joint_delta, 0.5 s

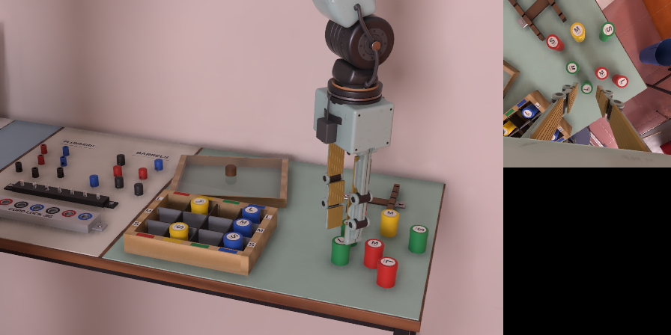R joints -29 48 104 0 28 -6, 702 376 82, 0 0 -100, 58 -82 0, 50. Torso joints 166. Base. Camera 677 -787 740, -11 89 -43, 99 13 2

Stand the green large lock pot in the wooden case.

R499512503499485507500 B500500500
